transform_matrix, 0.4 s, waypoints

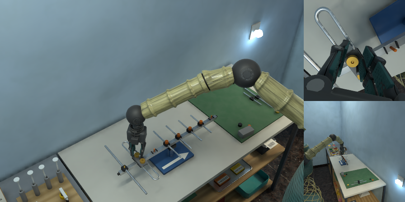R 830 205 950, 1 0 -100, -86 -51 0, 31. Base. Camera 51 966 2231, 50 -55 -67, -75 -67 0
matrix: 0.507 -0.862 0.005 0.830 -0.862 -0.507 0.001 0.205 0.002 -0.005 -1.000 0.950; gripper: 0.031
base: 0.000 0.000 0.000

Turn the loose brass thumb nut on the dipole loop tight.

matrix: 0.970 -0.243 0.003 0.839 -0.243 -0.970 -0.003 0.216 0.004 0.002 -1.000 0.949
